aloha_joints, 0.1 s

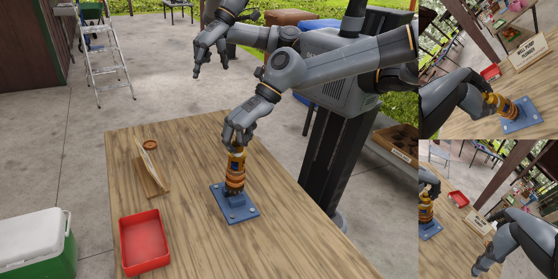R joints 75 65 -32 106 -108 101 -131, 524 -129 339, 0 0 -100, 100 0 0, 71, tips 17 -13 122, 29 105 124, 6 44 75, -13 40 67. L joints 129 67 -122 123 76 -48 82, 583 101 222, 0 0 -100, -100 7 0, 23, tips 17 -27 123, 25 -67 125, 6 -66 124, -14 -43 56. Torso joints 603. Base. Camera 947 519 625, -45 -68 -58, -84 54 1
[2.252, 1.164, -2.136, 2.141, 1.328, -0.834, 1.437, 0.24, 0.017, -0.027, 0.123, 0.025, -0.067, 0.125, 0.006, -0.066, 0.124, -0.014, -0.043, 0.056, 1.305, 1.135, -0.563, 1.849, -1.891, 1.759, -2.288, 0.74, 0.017, -0.013, 0.122, 0.029, 0.105, 0.124, 0.006, 0.044, 0.075, -0.013, 0.040, 0.067, 0.603, 0.000, 0.000, 0.000]

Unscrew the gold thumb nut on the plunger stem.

[2.265, 1.019, -2.097, 2.084, 1.409, -1.116, 1.862, 0.10, 0.018, -0.031, 0.122, 0.025, -0.063, 0.124, 0.006, -0.065, 0.123, -0.014, -0.042, 0.057, 1.305, 1.135, -0.563, 1.849, -1.891, 1.759, -2.288, 0.74, 0.017, -0.013, 0.122, 0.029, 0.105, 0.123, 0.006, 0.043, 0.075, -0.013, 0.040, 0.067, 0.603, 0.000, 0.000, 0.000]
